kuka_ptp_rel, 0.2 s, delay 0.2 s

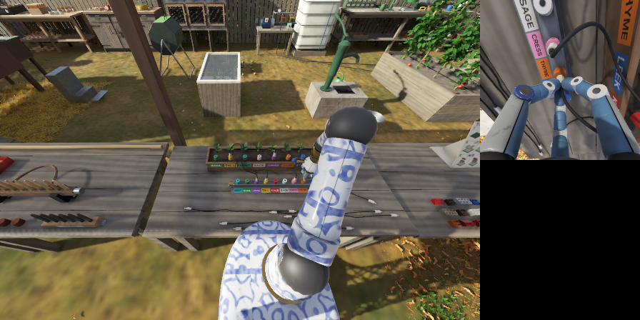R joints 22 43 -5 102 6 35 11, 489 -208 97, 1 -1 -100, 75 -66 1, 6, tips 0 -8 147, 9 6 147, -11 7 147. Torso joints 588. Base. Head 0 51. Camera 16 151 826, 63 0 -78, 0 -100 0

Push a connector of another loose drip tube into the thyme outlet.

PTP_REL {A1 0.10, A2 0.65, A3 0.06, A4 -0.26, A5 0.06, A6 -0.34, A7 -0.09}
GRIP(0.0)
SET_index({index_x -1.6, index_y -0.9, index_z 0.7})
